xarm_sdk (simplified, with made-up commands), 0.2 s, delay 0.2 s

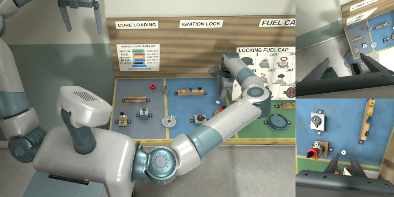R 687 -481 57, 0 0 -100, 98 19 0, 46. L 560 173 501, 0 0 -100, 0 -100 0, 128. Base. Camera -317 -287 1133, 64 14 -75, 19 -98 -2
right.set_servo_cartesian([687.4, -480.7, 57.4, -179.8, 0.0, 101.0])
right.set_gripper_position(303)
left.set_servo_cartesian([560.0, 173.2, 500.8, -180.0, 0.1, 0.0])
left.set_gripper_position(850)
base.move(0.0, 0.0, 0.0)

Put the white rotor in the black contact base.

right.set_servo_cartesian([683.5, -478.2, 44.4, -179.9, 0.1, 101.0])
left.set_servo_cartesian([560.2, 173.2, 500.6, -180.0, 0.1, 0.0])
base.move(0.1, 0.0, 0.0)
